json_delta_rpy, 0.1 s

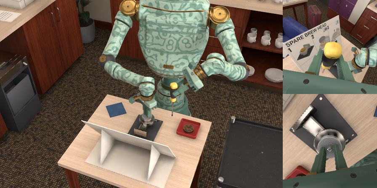R 414 -69 95, -1 -1 -100, -65 -76 1, 19. L 542 85 399, 34 -75 -56, -91 -42 2, 32. Base. Camera 1627 203 1342, -73 -18 -66, -22 97 -2

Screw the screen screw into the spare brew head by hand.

{"right": {"position": {"x": -0.5, "y": -0.1, "z": 0.2}, "rotation": {"roll": 0.0, "pitch": 0.1, "yaw": 11.9}}, "left": {"grip": 0.00}}
